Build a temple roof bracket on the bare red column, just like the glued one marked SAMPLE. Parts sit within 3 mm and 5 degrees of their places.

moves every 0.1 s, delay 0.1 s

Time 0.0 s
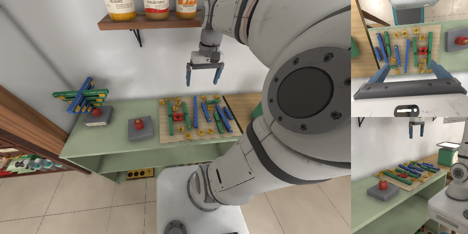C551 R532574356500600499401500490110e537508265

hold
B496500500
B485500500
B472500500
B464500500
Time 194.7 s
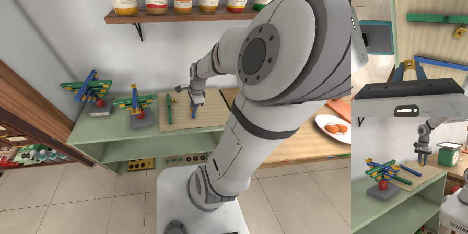C551 R527616359501600500479500598029e535509281

R457469511
R455471511
R454474512499499500500
R454477512
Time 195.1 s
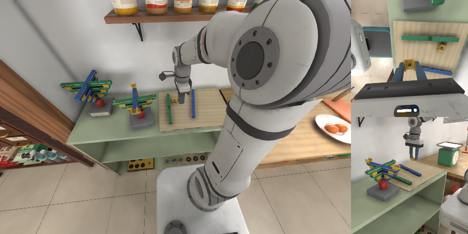C551 R509603363500600500478500598029e533509280

R453479512500499501500
R453481511
R455483511
R461488510
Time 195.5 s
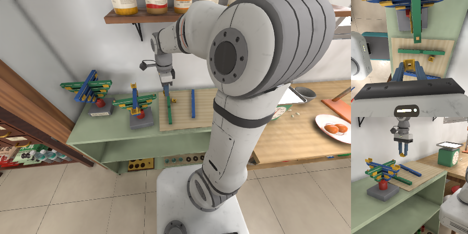C551 R490595368500600500477500597029e528511287

R469493508500499500500
R478498505
R486501503
R493501502500500501500
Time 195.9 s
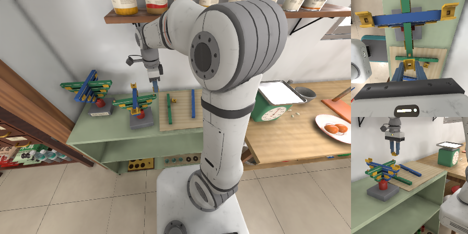C551 R478592371501600500476500597029e522513292

hold
hold
hold
hold
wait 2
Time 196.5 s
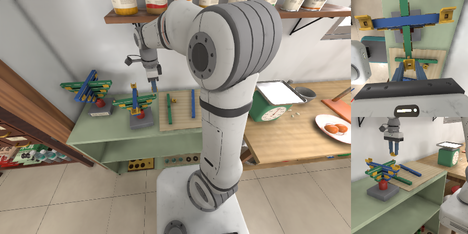C551 R477592372500600500476500597029e521513293

R496503498
R493507497
R494509497
R497509499
R499507499
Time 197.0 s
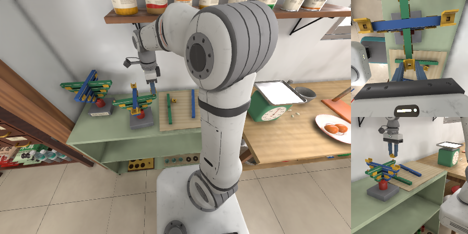C551 R475595371500600500476500597029e521513294

R500506500
R500504500
R500504500
R499505500
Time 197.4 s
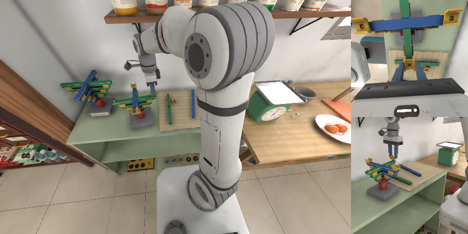C551 R475597371500600500476500597029e520513294

R500506500
R500504500
hold
hold
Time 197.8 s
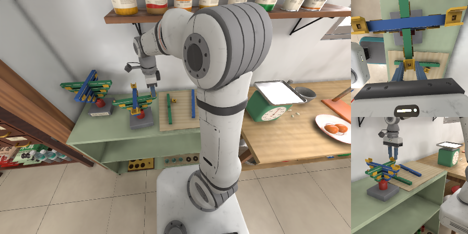C551 R475599371500600500476500597029e520514295

R500500499500500500510
hold
hold
hold
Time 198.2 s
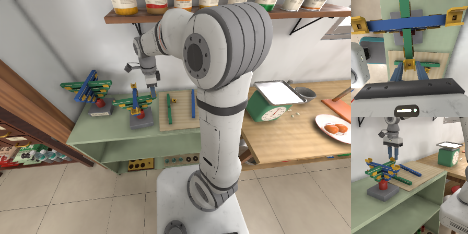C551 R474600371500600500476500597039e520514295

hold
hold
R500492500
R501484500
R507482500500502500500
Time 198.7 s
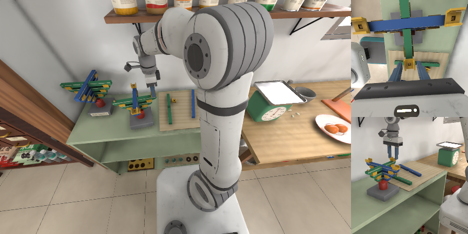C551 R474598371500600500476500597039e520514294

R515486501500505500503
R526497505500510500500
R534509510500513500500
R537521519500515500500
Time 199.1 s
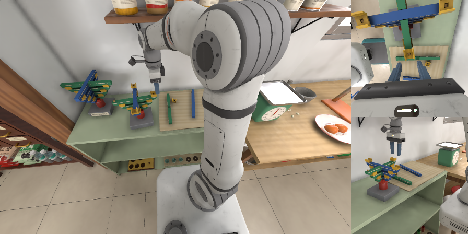C551 R482594372500600500486500599042e523512292

R534528526500515500500
R529533533500513499500
R523534536500511499500
R518536537500510500500
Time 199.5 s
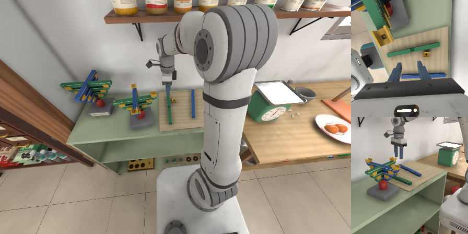C551 R495606383500600500506500600042e524514300

R514537537501509500500
R511539535501506500500
R508540531501504500500
R505537523500503500500
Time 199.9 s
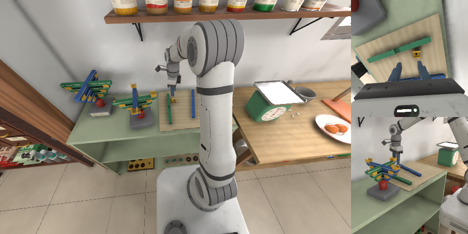C551 R501621398500600500517500599042e523522315

R503532514
R501523507
R500515503
R500507501
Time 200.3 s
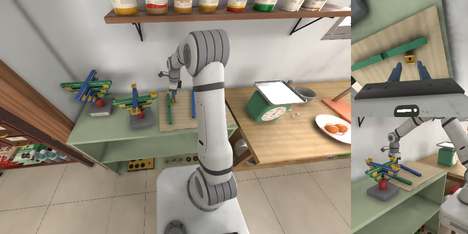C551 R502634403500600499519501598042e522528325

hold
hold
hold
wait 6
R499507500
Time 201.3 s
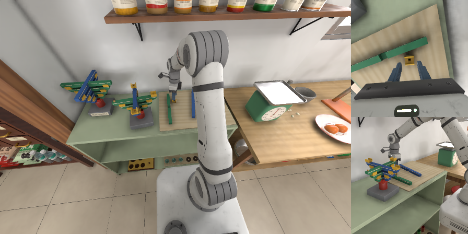C551 R502635404500600500519500598042e521529326

R499515500
R500520500
R500519500
R500515500
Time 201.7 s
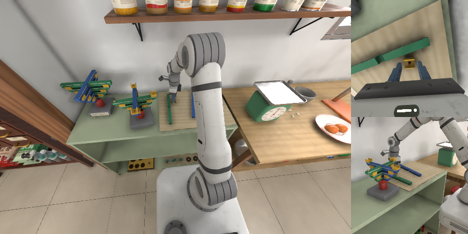C551 R502641404500600500519500598042e521531328

R500510500
hold
R500502499
hold
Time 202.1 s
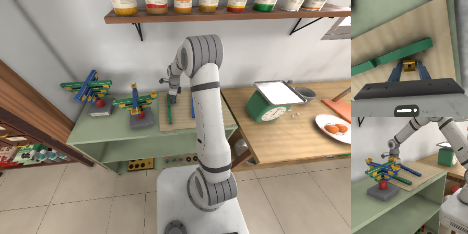C551 R502644404500600500519500598042e520532330

R500500500500500500460
R500499500500500500460
R500499500500500500460
R500500500500500500460
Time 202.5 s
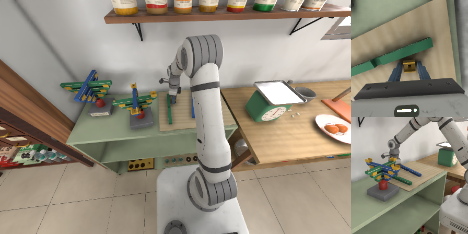C551 R502644404500600500519500598036e520532330

R500500500
hold
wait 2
R500491500
R500480499
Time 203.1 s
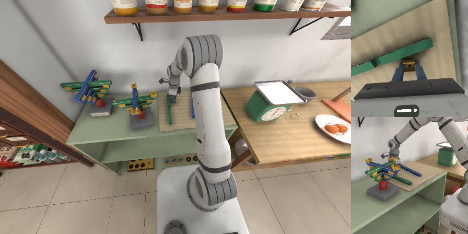C551 R502644404500600500519500598029e520532330

R500466498501498500500
R499456495500497500500
R497449490500494500500
R495447484500491500500
